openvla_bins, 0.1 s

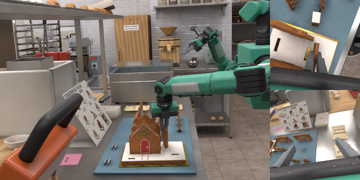R 294 -225 2145, -81 58 -1, -5 -5 100, 110. L 126 165 1533, 2 87 50, 99 -7 8, 8. Base. Camera 582, -5 -98 -19

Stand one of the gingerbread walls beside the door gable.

128 128 128 128 128 128 255 126 128 128 128 130 128 0 128 128 128
